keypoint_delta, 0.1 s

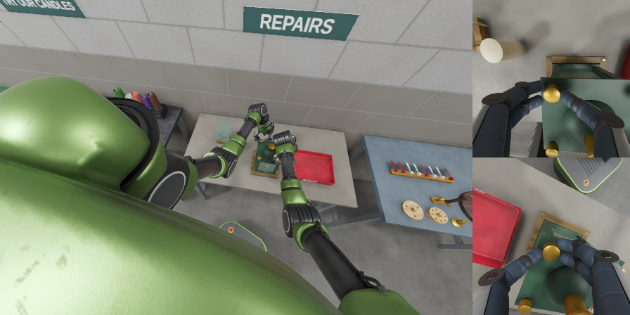R 259 814 424, -8 100 -2, -95 -9 -31, 21, tips 0 -21 144, 12 17 145, -12 19 146. L 156 813 569, -8 100 2, 96 9 -26, 22, tips 0 21 144, 12 -19 146, -12 -18 146. Base. Camera 1018, 0 88 48, 100 0 0

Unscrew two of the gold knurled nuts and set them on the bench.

R500498494497499486507501539t500501499i500500500m500500500 L497498496490500488528501528t500499500i500500500m500500500 B500500500
